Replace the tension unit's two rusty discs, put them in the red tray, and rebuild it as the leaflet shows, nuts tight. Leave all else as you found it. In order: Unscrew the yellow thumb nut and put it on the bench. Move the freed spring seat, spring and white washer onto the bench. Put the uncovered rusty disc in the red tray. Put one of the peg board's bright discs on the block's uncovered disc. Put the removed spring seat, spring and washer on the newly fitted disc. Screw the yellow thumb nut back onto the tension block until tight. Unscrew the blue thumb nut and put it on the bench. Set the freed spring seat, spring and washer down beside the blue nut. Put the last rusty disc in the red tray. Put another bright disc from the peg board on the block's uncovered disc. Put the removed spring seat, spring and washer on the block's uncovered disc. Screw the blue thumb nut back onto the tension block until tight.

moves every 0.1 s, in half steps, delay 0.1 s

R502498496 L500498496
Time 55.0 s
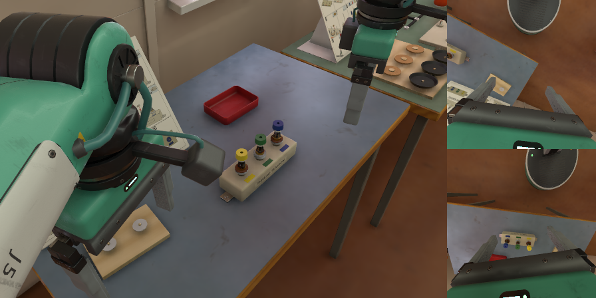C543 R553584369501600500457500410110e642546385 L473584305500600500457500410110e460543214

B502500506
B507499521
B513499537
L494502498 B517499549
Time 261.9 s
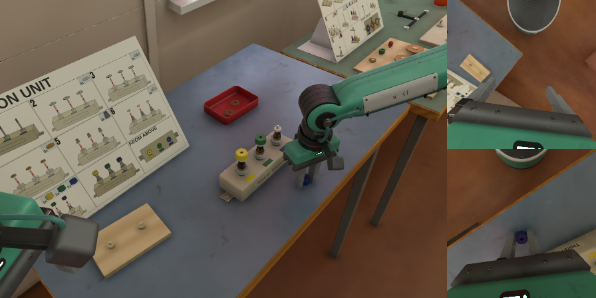C543 R544656389500600500410500457025e632571391 L453584284500600500476500403110e459544192

R500440496e513506493
R500424496
R500414500
R498410504
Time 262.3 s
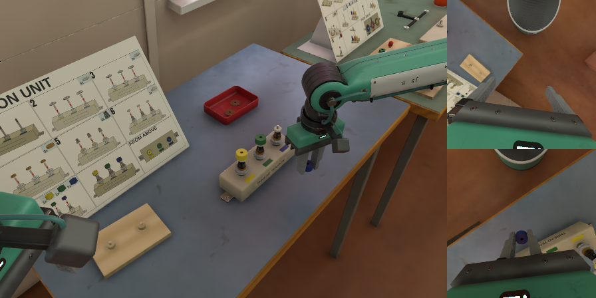C543 R543643389499600500410500457025e635572389 L453584284500600500476500403110e459544192

R487418519500500500500
R473430538
R460454559
R451480573
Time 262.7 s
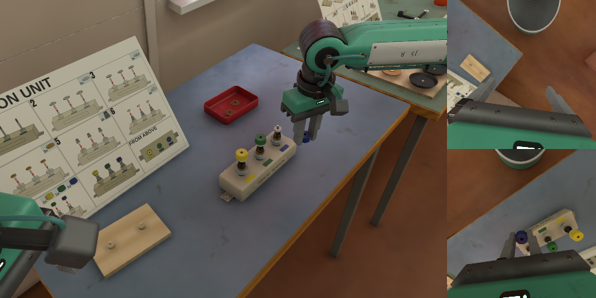C543 R539626395499600500410499457025e634572390 L453584284500600500476500403110e459544192

R453498573
R461506561
R477516536e473518516
R491524515
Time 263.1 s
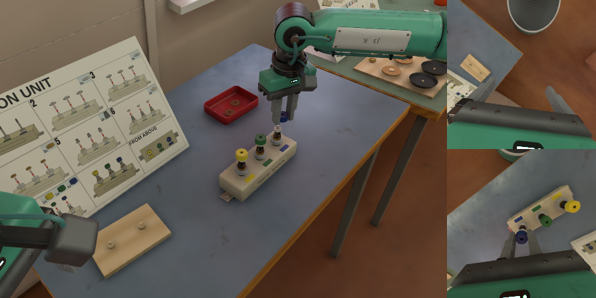C543 R530626410500600500410500457025e623576396 L453584284500600500476500403110e459544192

R498518504
R500508498
hold
hold
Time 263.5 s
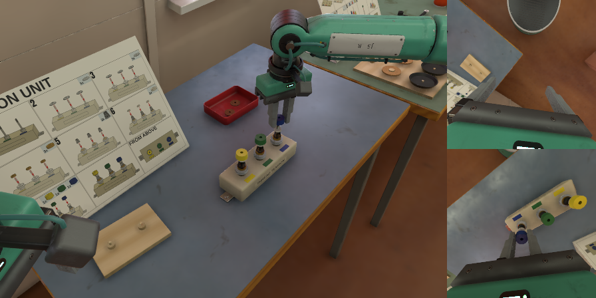C543 R529630411499600501410500457025e621577397 L453584284500600500476500403110e459544192

hold
R502498498
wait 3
R502500498
R502504498
R502508496
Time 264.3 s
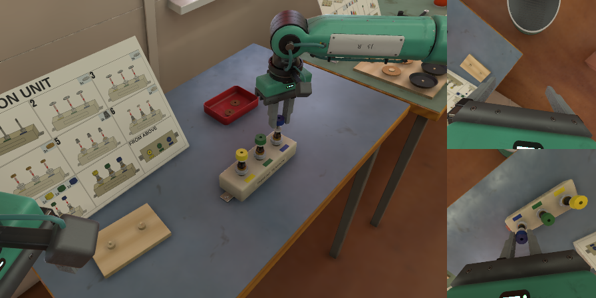C543 R529631411500600501410500457025e622577397 L453584284500600500476500403110e459544192

R500508496
R500508498
R502508498
R502506498
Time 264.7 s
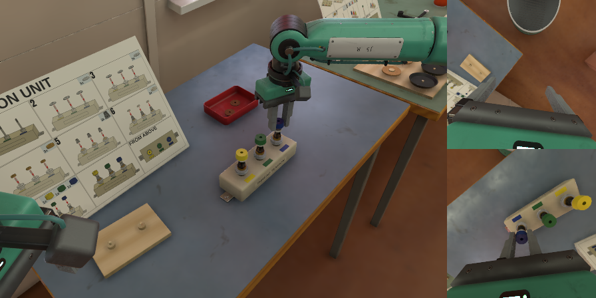C543 R529633411499600501410500457025e621577397 L453584284500600500476500403110e459544192

hold
hold
R502500496500546500500
R502500496500592500500
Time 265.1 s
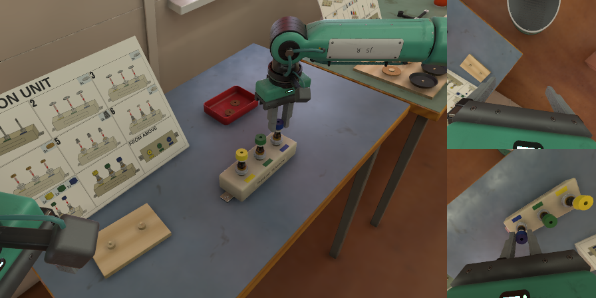C543 R529633411499600501408500461025e622577397 L453584284500600500476500403110e459544192

R500500496500606500500
R502500496500608500500e494508504
R502500498498608500500
R502500498498608500500
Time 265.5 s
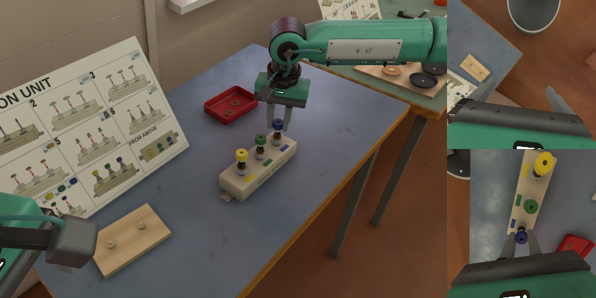C543 R528633411500600501408499539025e621577397 L453584284500600500476500403110e459544192

R502500498500610500500
R502500498500610500500
R502500498500610500500
R504500498498610500500e492506503
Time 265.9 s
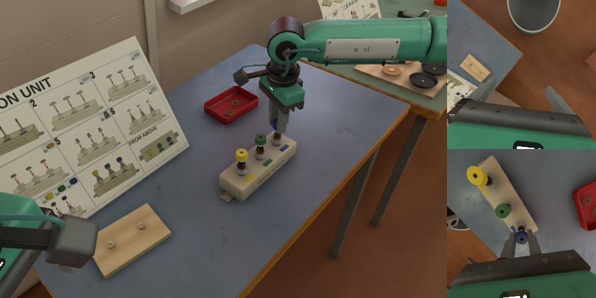C543 R528633412501600501477499597025e620576398 L453584284500600500476500403110e459544192

R504500498498610500500
R504500498500608500500
R504500498498610500500
R504500496498610500500
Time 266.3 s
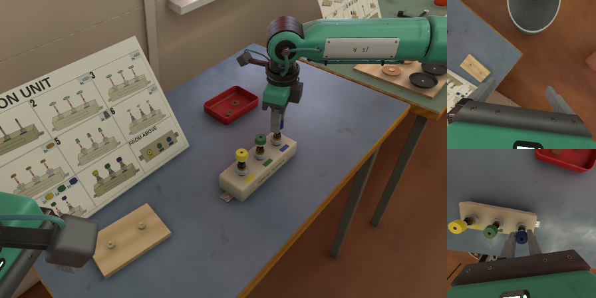C543 R528633412501600500547499588025e620576398 L453584284500600500476500403110e459544192

R504500496500608500500e498504502
R504500496500608500500
R504500496498610500500
R504500496498610500500
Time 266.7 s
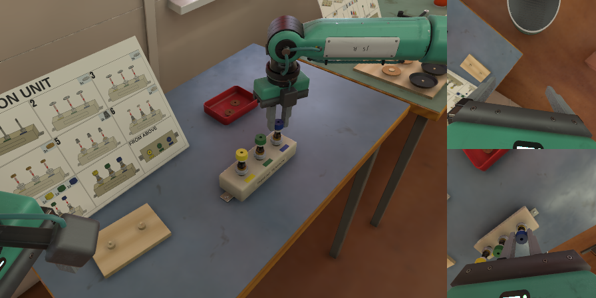C543 R528633412501600500597499525025e620576398 L453584284500600500476500403110e459544192

R504502496500610500500
R504502496500610500500e500500500
R504502494500608500500
R504502494500608500500
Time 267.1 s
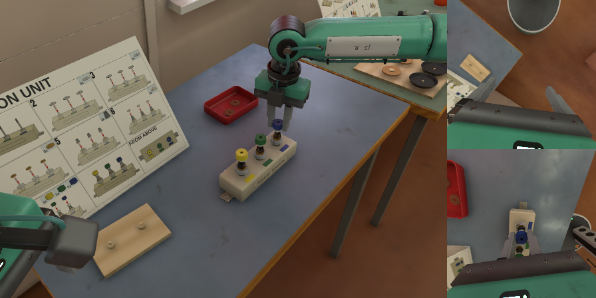C543 R529633412500600499578500438025e621575397 L453584284500600500476500403110e459544192

R504502494500610500500e500500500
R504502494500602500510
R502502494500564500508
hold
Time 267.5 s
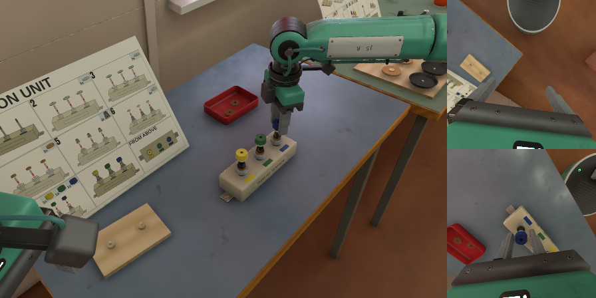C543 R529634411500600499524500403035e621575397 L453584284500600500476500403110e459544192

R502496498
R502496498500492500500
R502496498500454500500
R500498498500412500500
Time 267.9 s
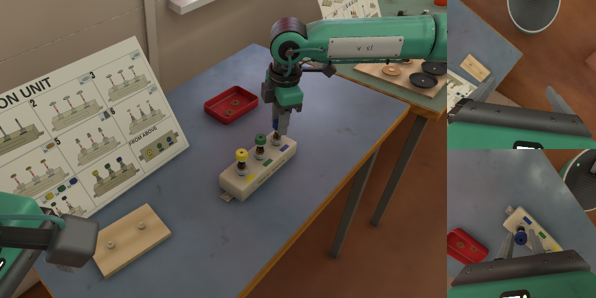C543 R529634411500600499527500404033e622574397 L453584284500600500476500403110e459544192

R500498498500394500500e496510504
R502498498500392500500
R502498498500392500500
R502498498500392500500
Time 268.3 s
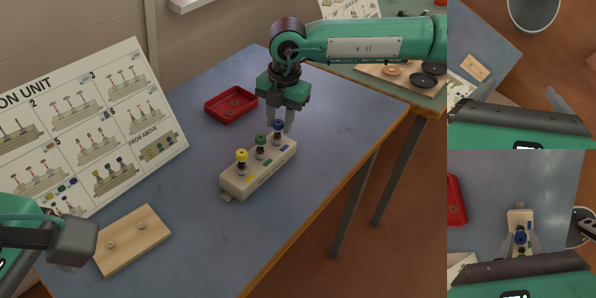C543 R529634412500600499592499461033e621575397 L453584284500600500476500403110e459544192

R500498498500390500500
R500498496502390500500e496510504
R502496496502390502500
R502496498500390502500
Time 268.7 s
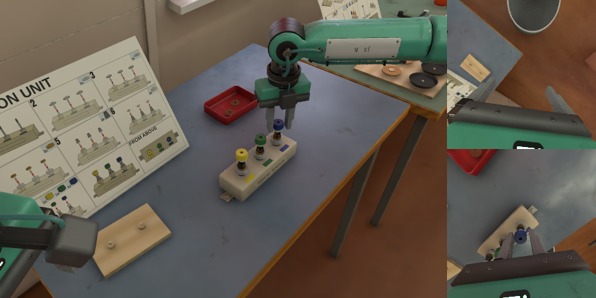C543 R529634411501600499594499533033e621576397 L453584284500600500476500403110e459544192

R502498498500392500500
R500498498500392500500
R500498498500390500500e494510504
R500498498502392500500
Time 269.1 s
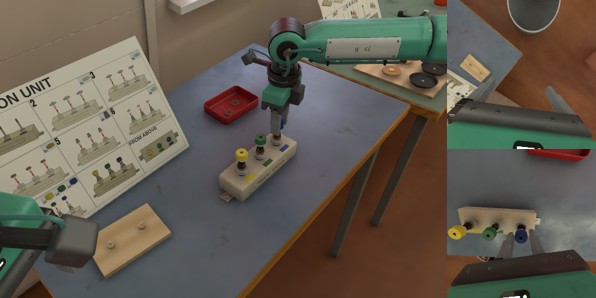C543 R529634412501600499539500592033e621576397 L453584284500600500476500403110e459544192

R502498498502390500500
R502498498500390500500
R500498496500392500500
R500498498500392500500e498506502
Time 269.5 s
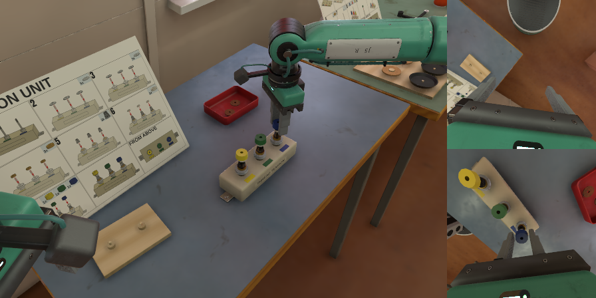C543 R529634412501600501458500591033e621576397 L453584284500600500476500403110e459544192

R502498498500390500500
R500498498500390500500
R500496496500392500500
R500496496500392500500e498506502
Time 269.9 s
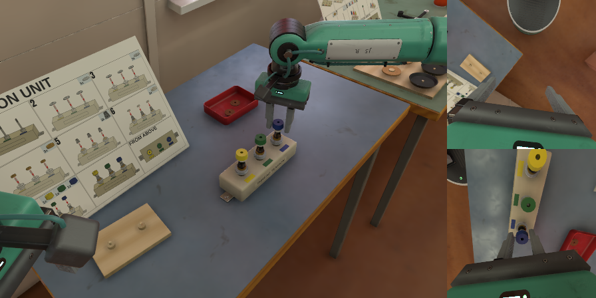C543 R529634412500600501404500529033e621576397 L453584284500600500476500403110e459544192

R502498498500390500500
R500498498502390500500
R502498498502392500500
R502498498500398500500
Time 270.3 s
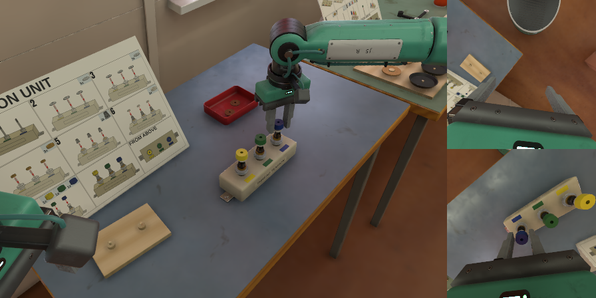C543 R529634412499600501414500449033e621577397 L453584284500600500476500403110e459544192

R500496498500436500500e494508504
hold
hold
R502498496500500500482
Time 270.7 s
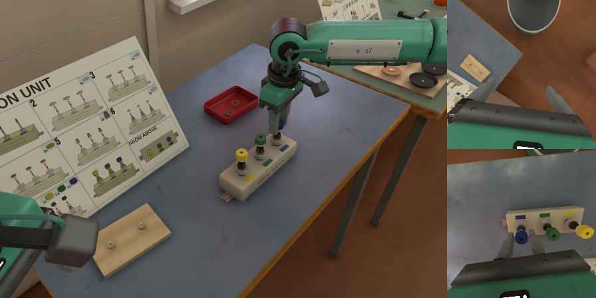C543 R528634412499600500440499420033e621577397 L453584284500600500476500403110e459544192

R502498496
hold
hold
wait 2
R502498498500546500500
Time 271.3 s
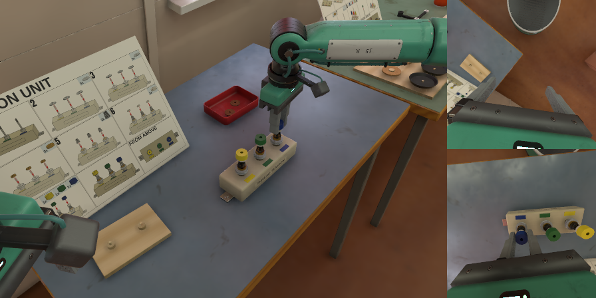C543 R529634412499600500440499420026e621577397 L453584284500600500476500403110e459544192

R502498498500594500500
R502498498500608500500
R502498498500608500500e498504502
R502498498500610500500
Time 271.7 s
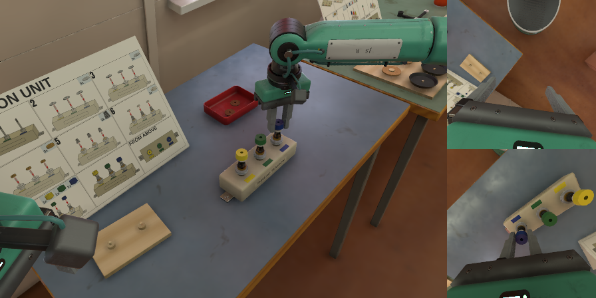C543 R528634412499600501404500473026e621576397 L453584284500600500476500403110e459544192

R502498498500610500500
R502498498500610500500
R504498498500610500500e494506504
R504498498500608500500
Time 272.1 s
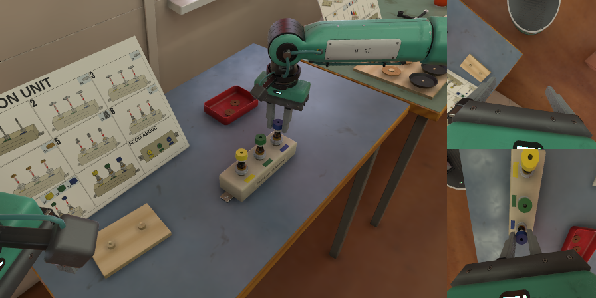C543 R528634412500600501416500554026e621576397 L453584284500600500476500403110e459544192

R504498496500610500500
R504498496500610500500
R504498496500610500500
R504498496500608500500
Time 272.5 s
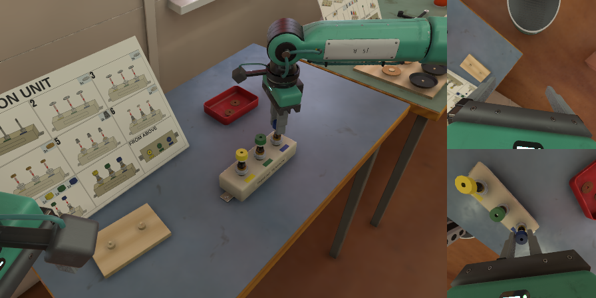C543 R528634412501600501484500599026e620576398 L453584284500600500476500403110e459544192

R504498496500608500500e498504502
R504498496500610500500
R504498496500610500500
R504498496500608500500
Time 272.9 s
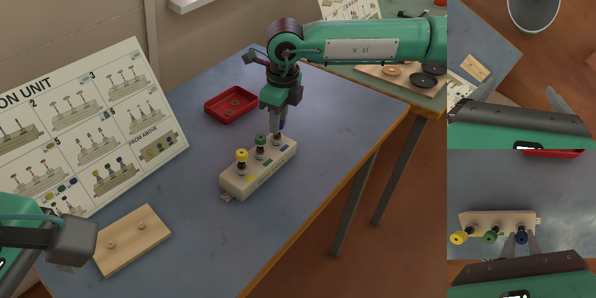C543 R528634412501600500563500578026e620576398 L453584284500600500476500403110e459544192

R504498494500608500500e496504502
R504498494500610500500
R504498494500610500500
R502498494500610500500
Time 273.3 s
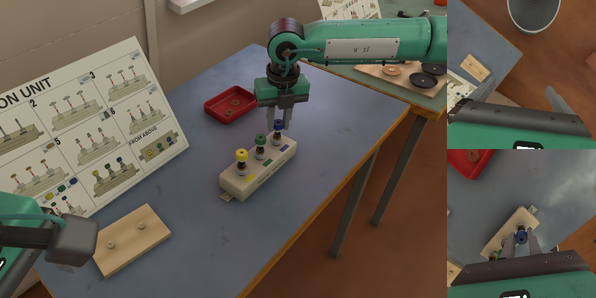C543 R528634412501600499600499506026e621576398 L453584284500600500476500403110e459544192

R502498494500608500500e496502502
R502498494500608502500
R502498496500610502500
R502498496500610502500
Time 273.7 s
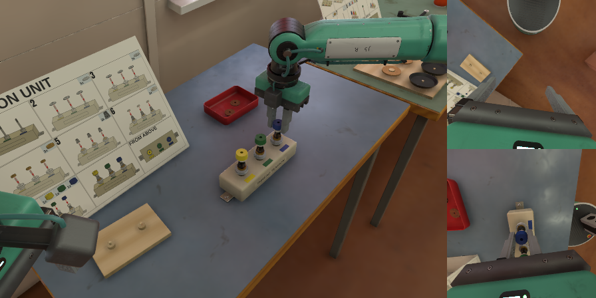C543 R529634412500600499571500430026e621575397 L453584284500600500476500403110e459544192

R502498496500602502510e496506502
R502498496500562500508
R500498498500514500500
R500498498500458500500
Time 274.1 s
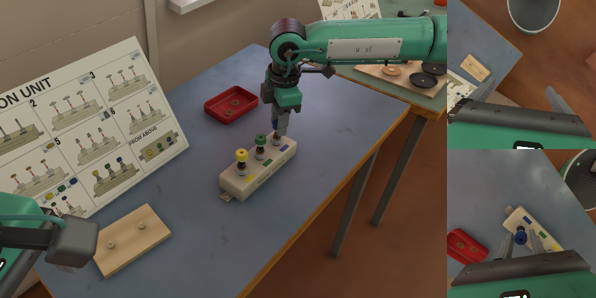C543 R529634411500600499521500402034e621575397 L453584284500600500476500403110e459544192

R500498498500412502500
R502498498500394502500
R502496498500392500500
R502496496502390500500
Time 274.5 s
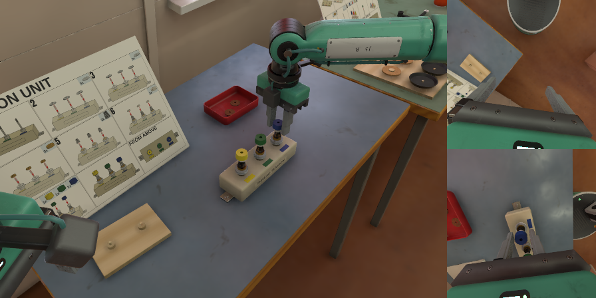C543 R529634412500600499575499434034e621575397 L453584284500600500476500403110e459544192

R502498496502390500500e494510504
R502498498500390500500
R500498498500390500500
R502498498500392500500
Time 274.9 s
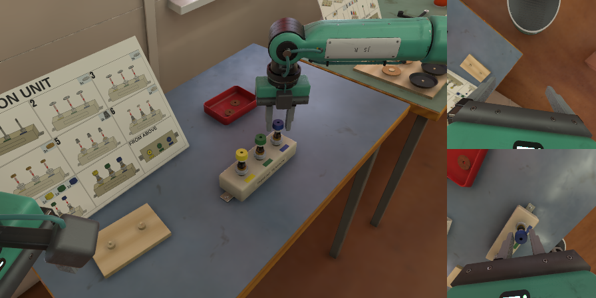C543 R529634412500600499599500513034e621576398 L453584284500600500476500403110e459544192

R502496498500392500500
R502496498502392500500e498508502
R502498498502390500500
R500498498500390500500
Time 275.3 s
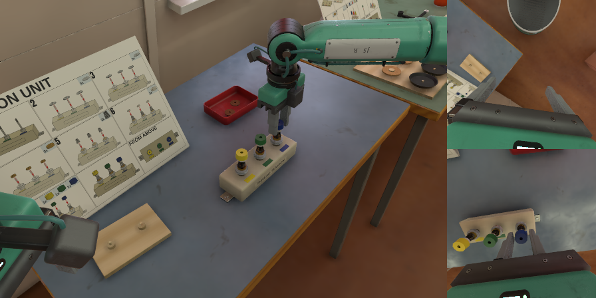C543 R529634412501600500557499582034e620576398 L453584284500600500476500403110e459544192

R500498496500392500500
R500498496500392500500
R502496498500390500500e498506502
R502496498500390500500
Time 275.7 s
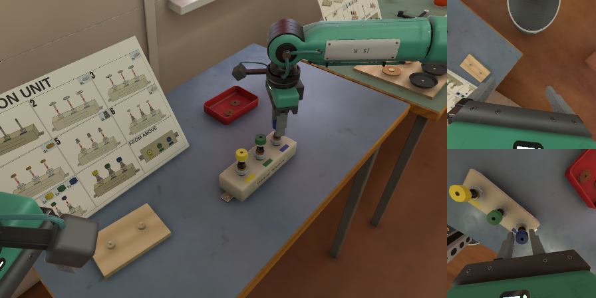C543 R529634411501600501477500597034e620576398 L453584284500600500476500403110e459544192

R502498498500392500500
R502498498500392500500
R500498498500390500500e498508502
R500498498500390500500
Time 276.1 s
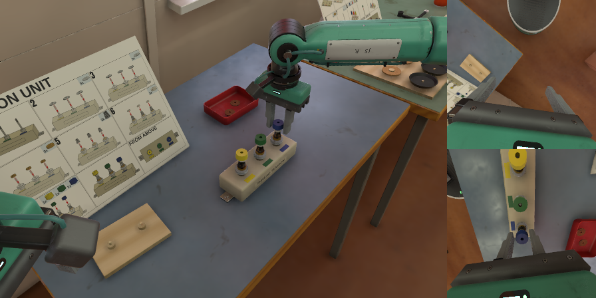C543 R529634412500600501408500539034e621577397 L453584284500600500476500403110e459544192

R500496498500392500500
R502498498500392500500
R502498496500390500500
R502498496500390500500e498506502
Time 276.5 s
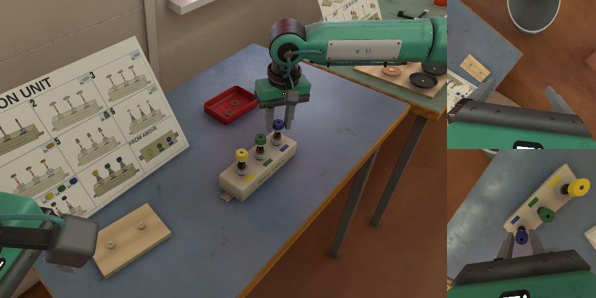C543 R529634412499600500405500468034e621577397 L453584284500600500476500403110e459544192

R500496498500398500500
R500498498502438500500
R502498498502480500500
R502496498500496500500
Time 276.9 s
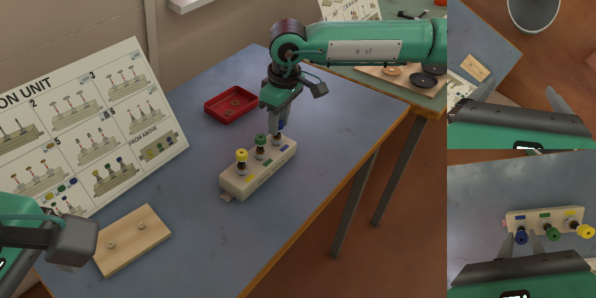C543 R529635412499600500440500420034e621577397 L453584284500600500476500403110e459544192

R502496498500500500481
hold
hold
hold
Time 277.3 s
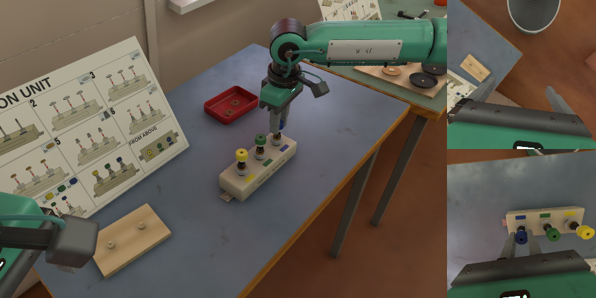C543 R529634412499600500440499420025e621577397 L453584284500600500476500403110e459544192

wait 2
R502498498500546500500
R502498498500594500500
R502498498500608500500
R502498498500608500500e494508504
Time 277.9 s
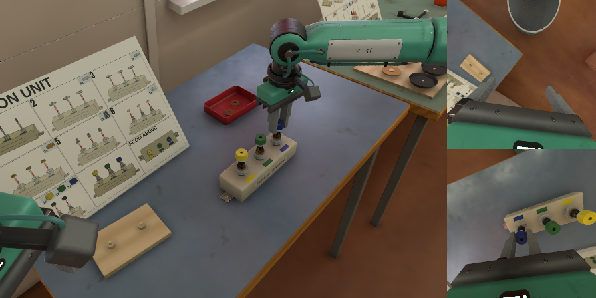C543 R529634412499600501411500455025e621576397 L453584284500600500476500403110e459544192

R502498498500610500500
R502498498500610500500
R504498498500610500500
R504498498500608500500
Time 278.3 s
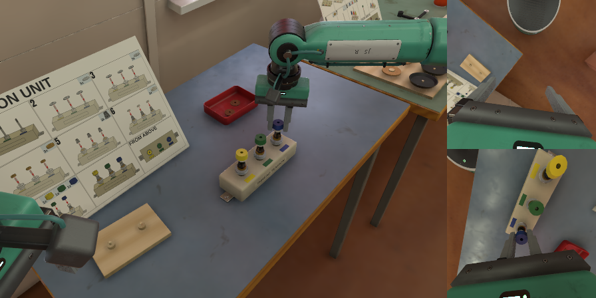C543 R528634412500600501403500526025e621577398 L453584284500600500476500403110e459544192

R504498498500610500500
R504498498500610500500e498504502
R504498496500608500500
R504498496500610500500
